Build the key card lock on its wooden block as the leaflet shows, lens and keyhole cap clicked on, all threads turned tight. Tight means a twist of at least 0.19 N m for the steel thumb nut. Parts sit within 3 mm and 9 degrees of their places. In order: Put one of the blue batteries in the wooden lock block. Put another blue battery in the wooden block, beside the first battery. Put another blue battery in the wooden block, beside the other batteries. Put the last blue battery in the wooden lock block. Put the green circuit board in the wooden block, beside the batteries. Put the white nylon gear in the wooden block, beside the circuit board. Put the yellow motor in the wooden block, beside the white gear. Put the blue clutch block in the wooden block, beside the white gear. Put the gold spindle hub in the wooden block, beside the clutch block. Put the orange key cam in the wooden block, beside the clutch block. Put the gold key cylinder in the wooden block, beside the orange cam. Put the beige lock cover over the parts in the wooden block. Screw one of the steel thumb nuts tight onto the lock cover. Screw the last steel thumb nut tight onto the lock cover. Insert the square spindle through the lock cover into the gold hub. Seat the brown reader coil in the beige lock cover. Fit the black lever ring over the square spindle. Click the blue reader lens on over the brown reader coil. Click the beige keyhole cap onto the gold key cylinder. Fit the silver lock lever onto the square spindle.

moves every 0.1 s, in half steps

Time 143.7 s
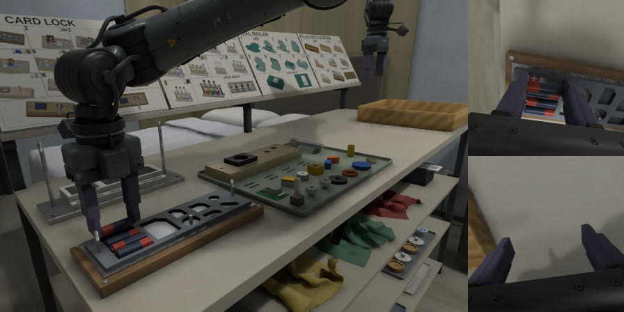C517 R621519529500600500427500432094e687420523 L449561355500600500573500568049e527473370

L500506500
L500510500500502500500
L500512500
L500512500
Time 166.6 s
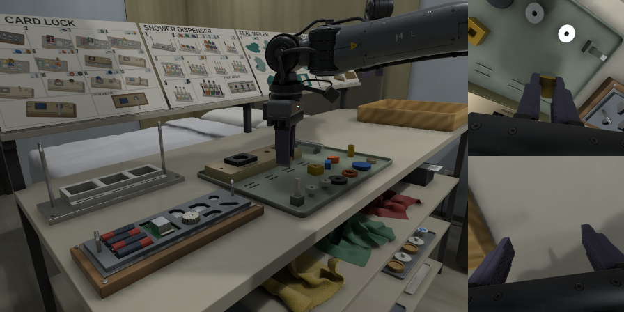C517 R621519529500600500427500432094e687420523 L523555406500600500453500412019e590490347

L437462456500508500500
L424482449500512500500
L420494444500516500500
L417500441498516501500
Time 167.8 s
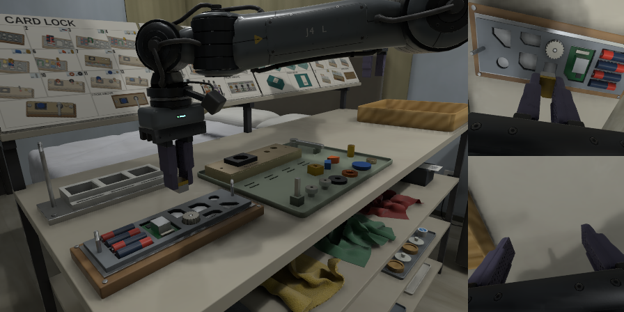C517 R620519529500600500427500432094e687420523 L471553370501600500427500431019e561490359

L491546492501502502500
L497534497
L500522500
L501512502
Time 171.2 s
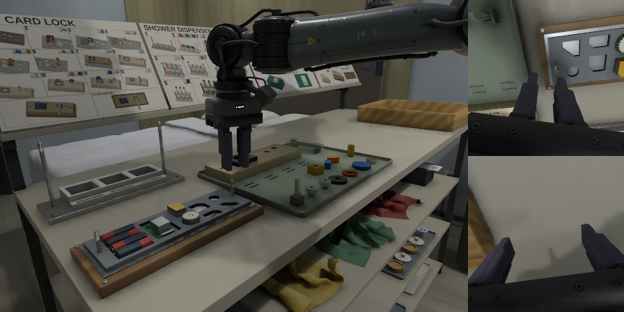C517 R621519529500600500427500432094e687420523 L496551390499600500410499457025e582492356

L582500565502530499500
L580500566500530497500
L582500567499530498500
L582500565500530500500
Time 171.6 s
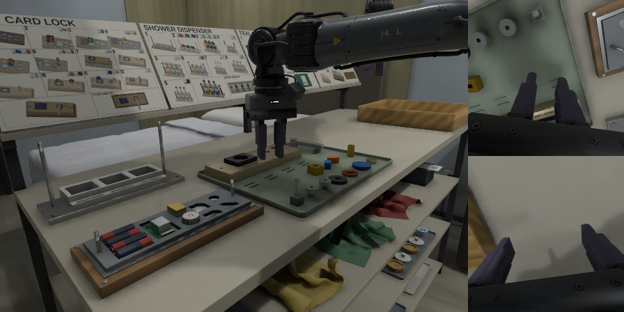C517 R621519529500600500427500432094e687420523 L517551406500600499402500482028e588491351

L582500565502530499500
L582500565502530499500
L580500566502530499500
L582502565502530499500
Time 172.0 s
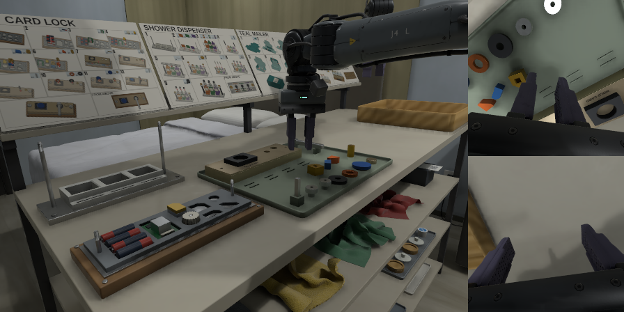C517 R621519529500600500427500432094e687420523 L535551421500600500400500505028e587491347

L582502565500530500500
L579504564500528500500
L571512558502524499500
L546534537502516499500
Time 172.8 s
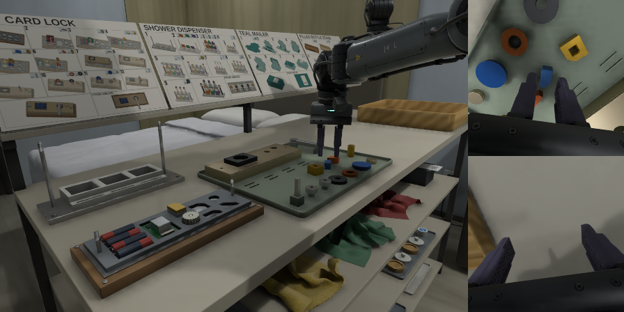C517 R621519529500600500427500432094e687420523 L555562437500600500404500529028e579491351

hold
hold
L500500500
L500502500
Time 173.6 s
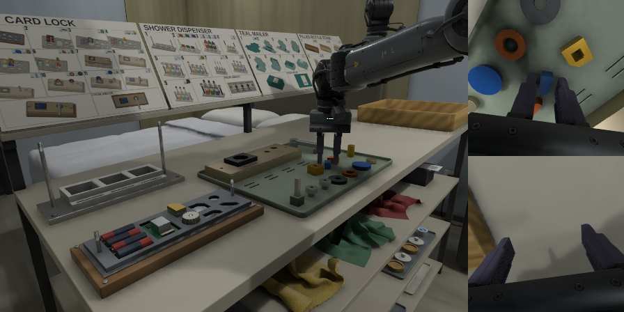C517 R621519529500600500427500432094e687420523 L555567437501600500404501529028e579492352

L500512500
hold
hold
L500500500500500500480
hold
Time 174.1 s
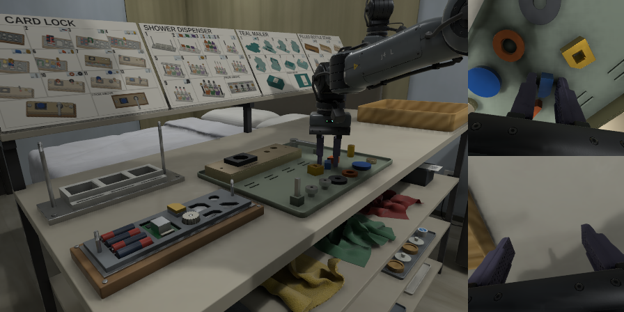C517 R621519529500600500427500432094e687420523 L555568437501600500404501529028e578492352

hold
hold
hold
hold
L502494499
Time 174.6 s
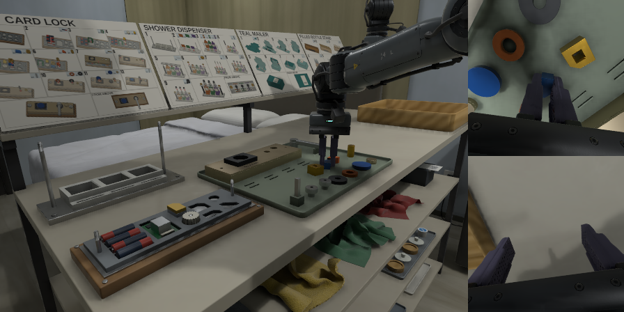C517 R621519529500600500427500432094e687420523 L555568437501600500404501529015e578492352

L502482499
L497464497
L489442493
L477436478500502500500
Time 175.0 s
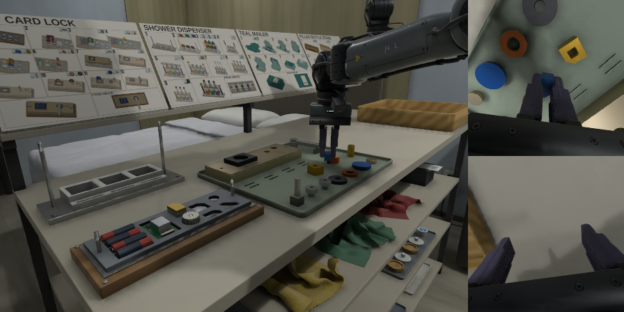C517 R621519529500600500427500432094e687420523 L555562436501600500404501529015e581491351

L461444459500506500500
L444462445500510500500
L432482434498514501500
L427494428498516501500
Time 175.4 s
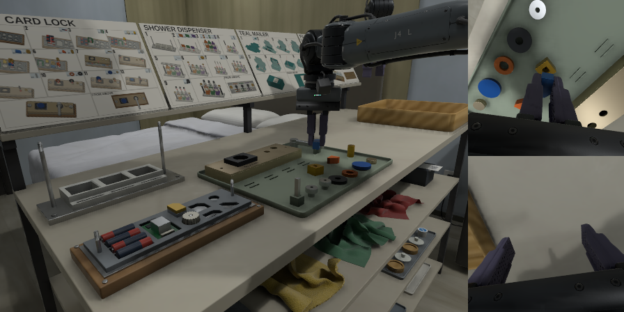C517 R621519529500600500427500432094e687420523 L545551426501600500406500535015e588491347

L427500428498516501500
L427500428500516500500
L424500428500516500500
L424500428498518501500
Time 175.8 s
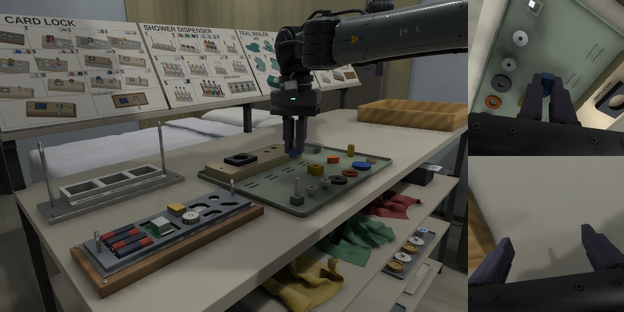C517 R621519529500600500427500432094e687420523 L526551408501600500412501548015e593490350

L424500428498518501500
L424500428498516501500
L426500426498516501500
L426498426500518500500e473504520
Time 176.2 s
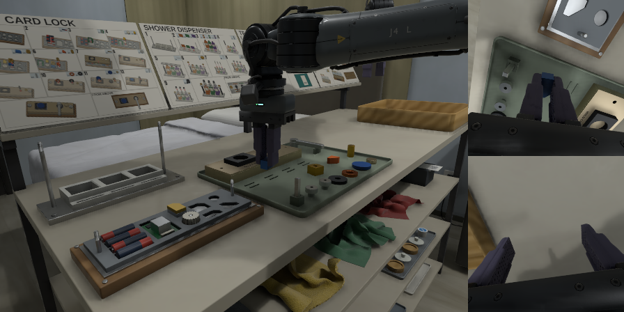C517 R621519529500600500427500432094e687420523 L509551391500600500419500559015e589491356

L426498426500518500500e463504518
L426500426500516503500
L423500426500516503500
L434508436500514500500
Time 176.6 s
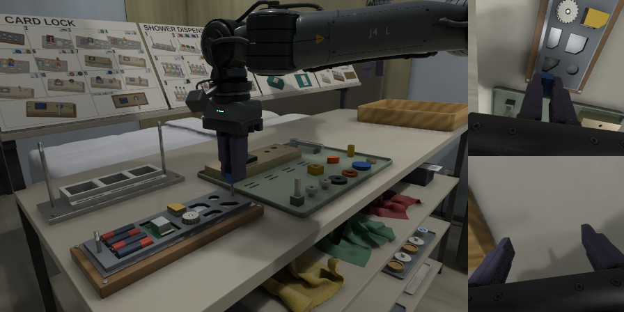C517 R621519529500600500427500432094e687420523 L493551375500600500428500569015e579492360

L450526453500510500500
L470536470498506501500
L489536486
L497530497
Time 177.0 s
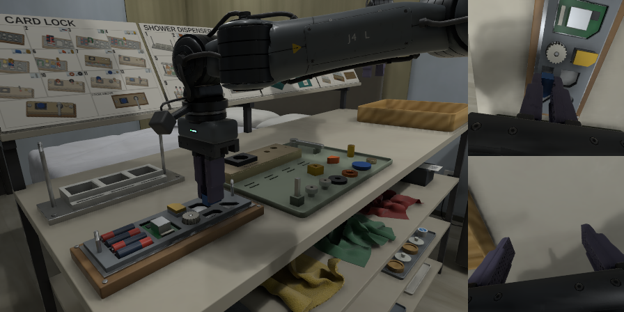C517 R621519529500600500427500432094e687420523 L485558367500600500432500573015e571491355

L501520502
L500510500
hold
hold
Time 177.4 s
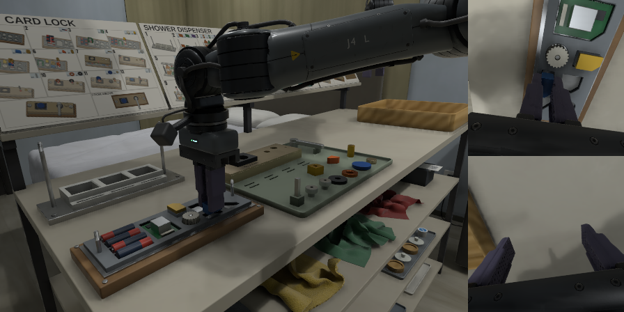C517 R621519529500600500427500432094e687420523 L485561367500600500432500573015e571491353

hold
L501504502502500499500
L500510503
L498514501
L499514498
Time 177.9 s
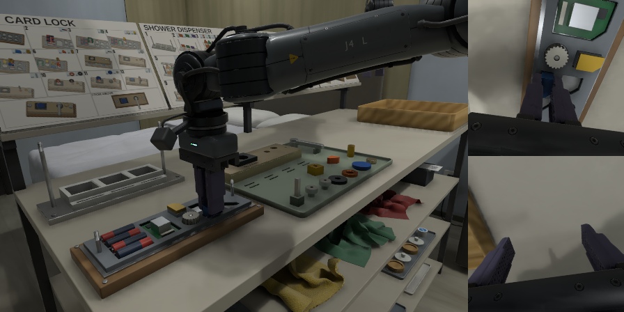C517 R621519529500600500427500432094e687420523 L485563368500600500432500573015e570491353

hold
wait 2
L500500500500500500510
L500500500500500500507
hold
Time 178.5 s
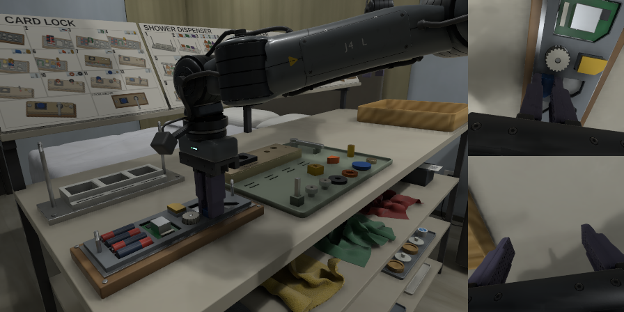C517 R621519529500600500427500432094e687420523 L485564368500600501432500573015e570491352

hold
hold
hold
L500498500
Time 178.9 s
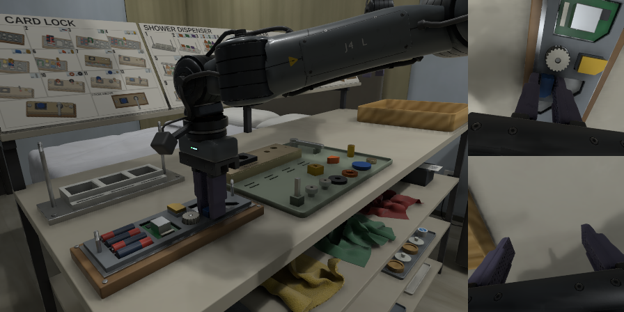C517 R621519529500600500427500432094e687420523 L485564368500600500432500573022e570491352

L500488500
L503474503
L508456509500496500500
L519444520500492500500
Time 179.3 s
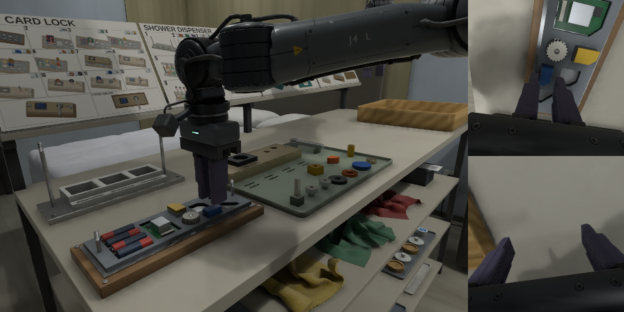C517 R621519529500600500427500432094e687420523 L486558368500600501431500572022e572491356

L538456536500484500500
L553476552499472498500
L560492557499464498500
L558498558500462500518
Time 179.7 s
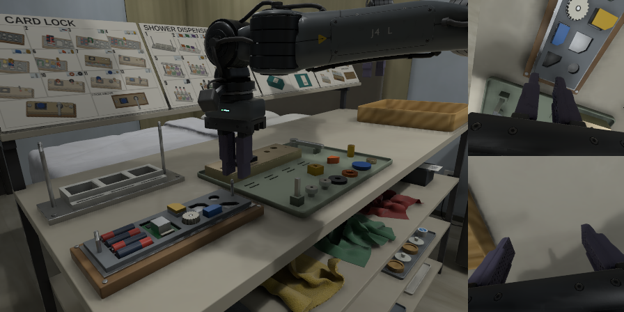C517 R621519529500600500427500432094e687420523 L498551380500600500416500554022e582492359

L559502555500462500500
L556502555502462499500
L556500555502462499500
L557500557500462500500
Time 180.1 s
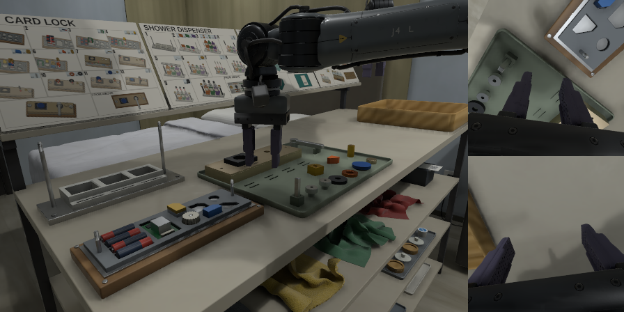C517 R621519529500600500427500432094e687420523 L511551393500600500404500527040e591491355

L557500557500464500500
L556500555500464500500
L556500555500462500500
L556500555502462499500
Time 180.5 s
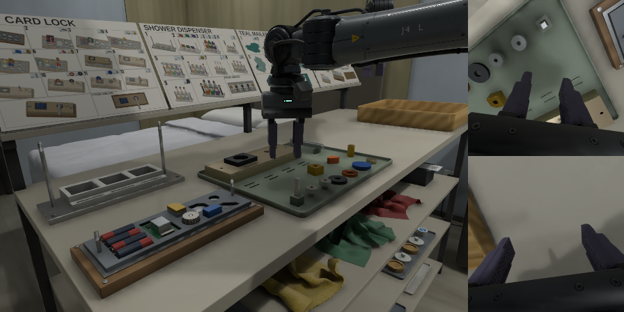C517 R621519529500600500427500432094e687420523 L524551405500600500400500498040e592490347

L557500557502462499500
L556500558500462500500
L556500555500462500500
L556502555502464499500
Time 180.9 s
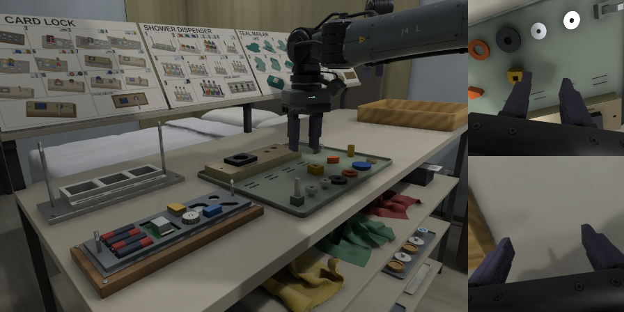C517 R621519529500600500427500432094e687420523 L536551418499600500405499469040e589490343

L556508555502466499500
L552516550499470498500
L534532532499482498500
L513548513502494499500
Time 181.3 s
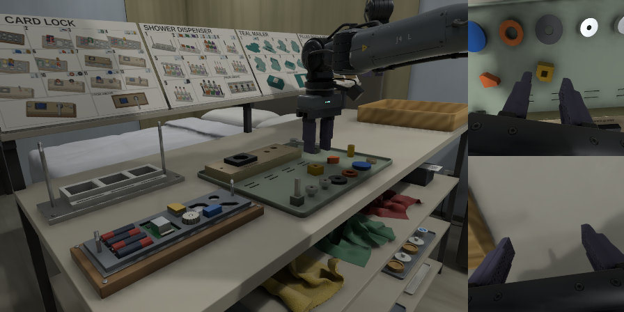C517 R621519529500600500427500432094e687420523 L545557427500600499412500452040e584491346

L503544503
L501530502
L501514502
hold
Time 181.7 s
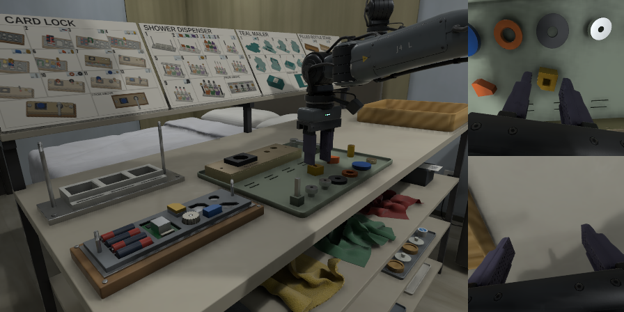C517 R621519529500600500427500432094e687420523 L546563427500600500412500452040e585491347

L499500498
hold
hold
L497510500
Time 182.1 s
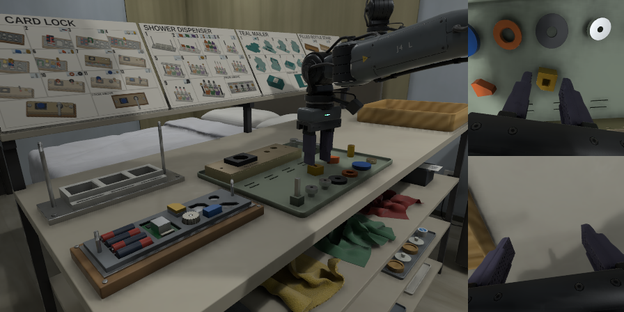C517 R621519529500600500427500432094e687420523 L546563427500600500412500452040e585491347

L496520501498498501500
L497524500
L499522498
L502512499
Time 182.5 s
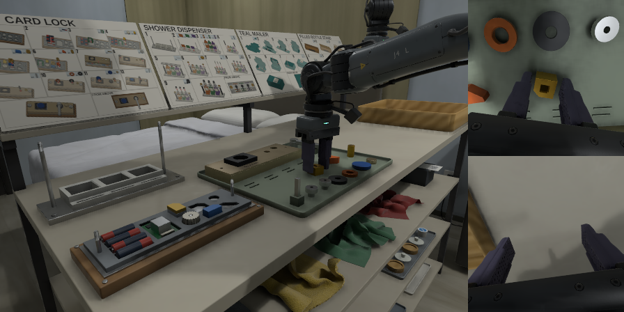C517 R621519529500600500427500432094e687420523 L545568427500600499412500452040e585491348

hold
L498500501501500502478
hold
hold
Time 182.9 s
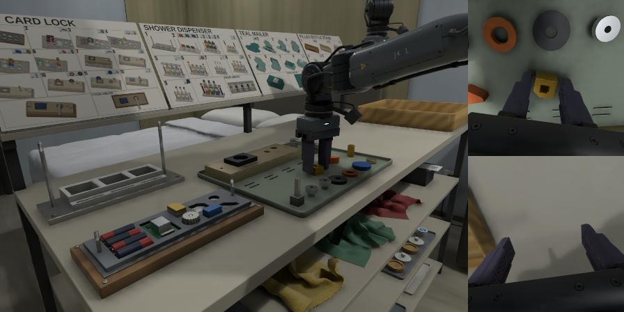C517 R621519529500600500427500432094e687420523 L545568427499600500413499452040e585491348

hold
hold
hold
L500498500
L500488500
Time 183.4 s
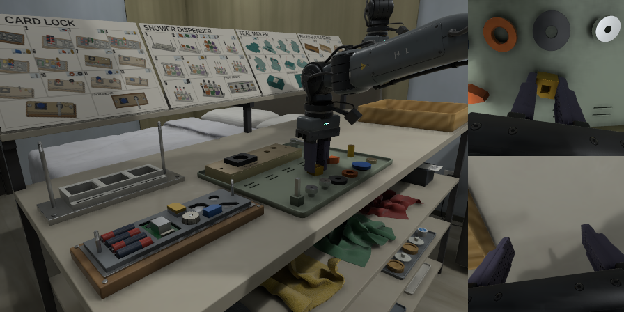C517 R621519529500600500427500432094e687420523 L545568427499600500412499452027e585491348

L500472500
L496450495
L488434489
L470434476499498498500
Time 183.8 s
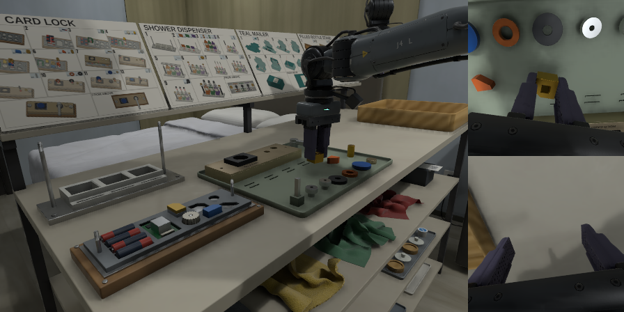C517 R621519529500600500427500432094e687420523 L544557425499600500412499452027e585491345

L450444461499496498500
L434466448500494500500
L425486440500492500500
L419496437500492500500
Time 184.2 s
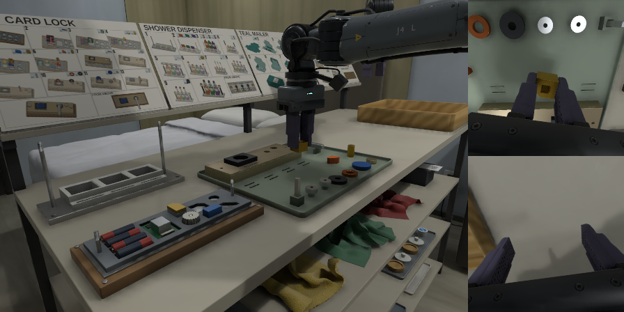C517 R621519529500600500427500432094e687420523 L530549415500600500415500448027e588490346

L416500437498490501500
L417500434498490501500
L417500434500490500500
L418500435500490500500
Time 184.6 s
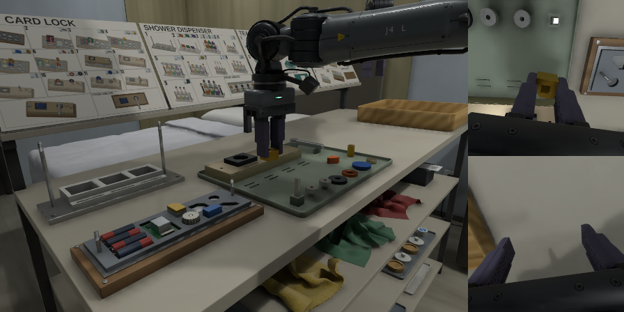C517 R621519529500600500427500432094e687420523 L512549400501600500419501441027e588491352

L416498437498490501500
L414498434498490501500
L417498434498490501500
L418500435498490501500
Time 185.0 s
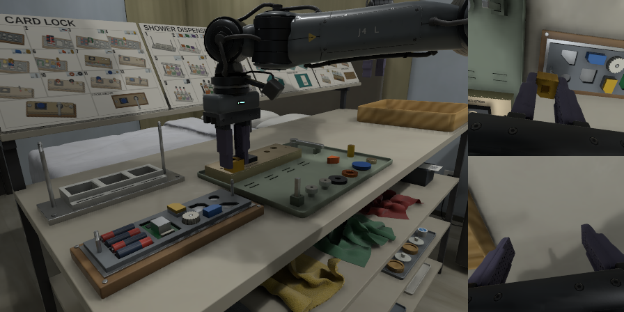C517 R621519529500600500427500432094e687420523 L493549385501600500424500435027e579492357

L421502439498492501500
L439522452501494502500
L463542471
L485546489
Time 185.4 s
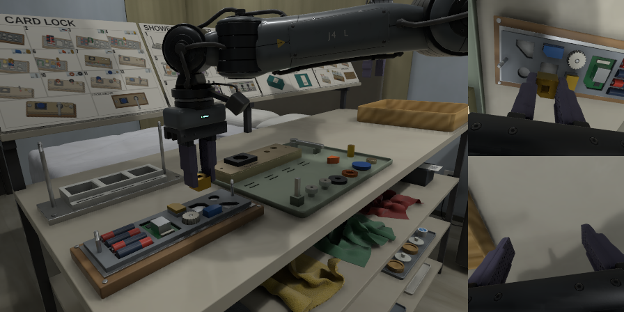C517 R621519529500600500427500432094e687420523 L480554375500600501427501432027e569491360

L496536498498500501500
L500524500
L502514499
hold
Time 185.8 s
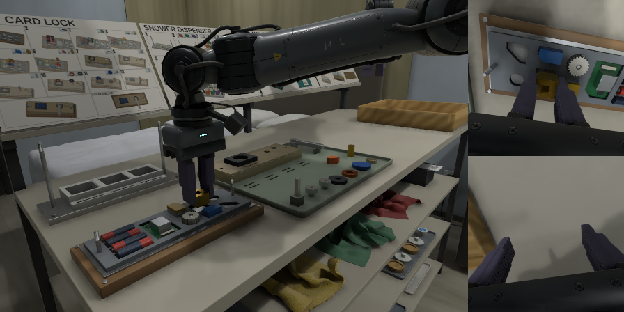C517 R621519529500600500427500432094e687420523 L479560374500600500427500432027e567491359

L501500502
hold
hold
L500506500
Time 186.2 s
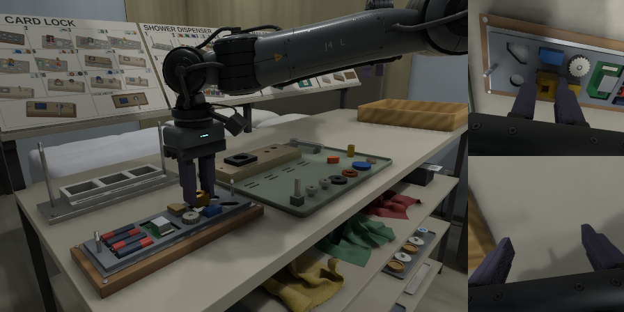C517 R621519529500600500427500432094e687420523 L479560374500600500427500432027e568491359

L500512500
L500514500
L500512500
L500508500
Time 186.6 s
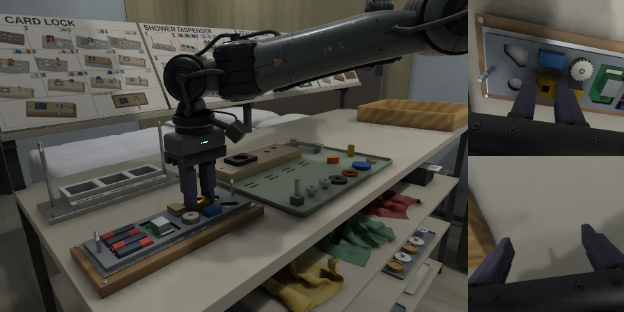C517 R621519529500600500427500432094e687420523 L479563374500600500427500432027e567491359

L500502500
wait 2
L500502500502498499510
L500502500502498499506
hold
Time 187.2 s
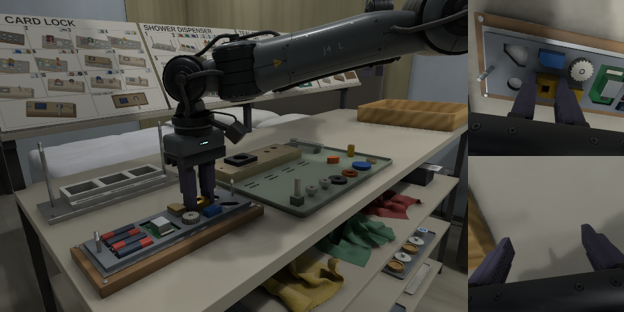C517 R621519529500600500427500432094e687420523 L479563374500600500427500431027e567491360

hold
hold
hold
L500494500
